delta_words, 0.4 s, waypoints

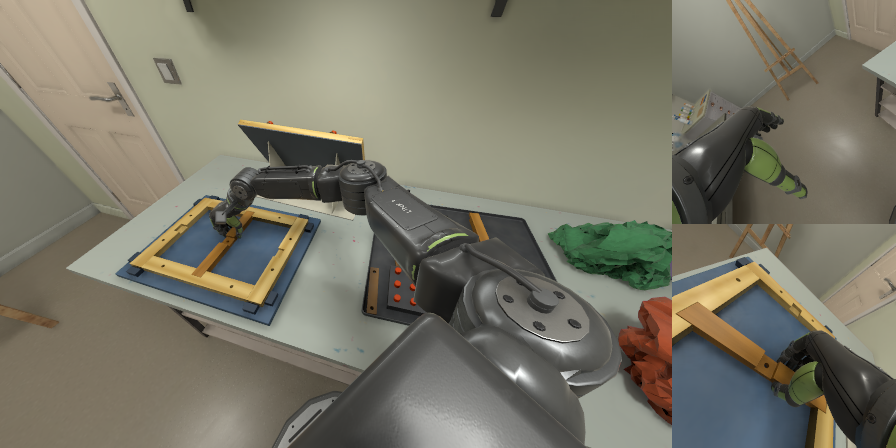R -323 516 473, -1 100 1, -97 -1 24, 25, tips 14 26 124, 22 66 126, 3 65 126, -13 65 121, -27 62 109. L -523 129 -142, 0 100 0, 96 0 -28, 96, tips 15 12 123, 21 -106 124, 4 -106 125, -13 -107 122, -28 -104 102. Base. Head -38 45. Camera 549, 0 71 71, 100 0 0

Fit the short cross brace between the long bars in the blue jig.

R right 1 tipaway 0 open 13t500493500i500508500m500510500r500509500l500513500 L right 0
